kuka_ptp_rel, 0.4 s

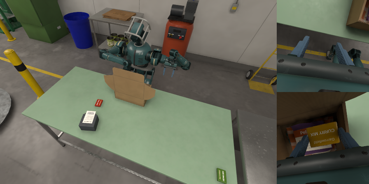R joints 108 6 -89 82 -94 90 -104, 508 46 958, 37 0 -93, 0 -100 0, 79. L joints 147 99 -95 131 106 -115 36, 277 396 1012, 37 1 -93, 0 -100 -1, 70. Torso joints 247. Base. Camera 1320 473 1857, -64 -23 -74, -36 93 2

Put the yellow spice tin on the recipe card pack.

R: PTP_REL {A1 -4.49, A2 -3.34, A3 -3.44, A4 -2.55, A5 -3.80, A6 -4.28, A7 1.38}
R: GRIP(69.2)
L: PTP_REL {A1 0.03, A2 0.06, A3 0.03, A4 0.03, A5 0.01, A6 -0.03, A7 -0.02}
